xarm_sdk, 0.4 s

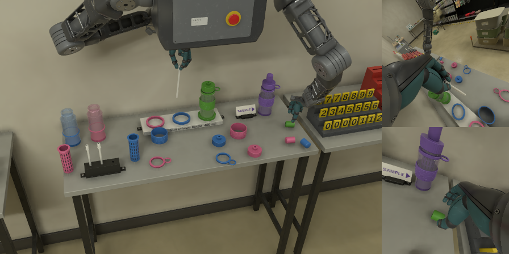R 188 -492 65, 6 15 -99, 95 -30 1, 52, tips 15 13 124, 23 80 125, 6 80 125, -10 40 66. L 235 35 366, -6 3 -100, 47 88 0, 4, tips 16 -37 124, 24 -56 126, 7 -57 126, -10 -42 59. Base. Camera -1210 346 1213, 76 -19 -62, -23 -97 1
right.set_servo_cartesian([187.9, -491.8, 65.3, 179.2, -9.5, 72.5])
right.set_gripper_position(460)
right.move_thumb(15.2, 13.3, 124.2)
right.move_index(23.5, 80.5, 125.2)
right.move_middle(6.3, 80.1, 125.2)
right.move_ring(-10.0, 40.3, 66.2)
left.set_servo_cartesian([235.1, 34.7, 365.7, 180.0, -4.1, 152.2])
left.set_gripper_position(36)
left.move_thumb(15.6, -37.4, 124.2)
left.move_index(24.1, -55.7, 125.6)
left.move_middle(6.7, -57.3, 125.7)
left.move_ring(-9.9, -42.2, 59.4)
base.move(0.0, 0.0, 0.0)

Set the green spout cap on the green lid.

right.set_servo_cartesian([187.9, -491.9, 65.4, 179.2, -9.5, 72.5])
right.set_gripper_position(465)
right.move_thumb(15.3, 12.8, 124.3)
right.move_index(23.5, 80.6, 125.2)
right.move_middle(6.2, 80.6, 125.2)
left.set_servo_cartesian([284.9, -53.8, 381.8, 179.8, -1.7, 158.8])
left.set_gripper_position(0)
left.move_thumb(16.2, -43.1, 122.6)
left.move_index(23.7, -53.2, 124.7)
left.move_middle(6.5, -53.8, 124.3)
left.move_ring(-9.9, -42.2, 59.3)
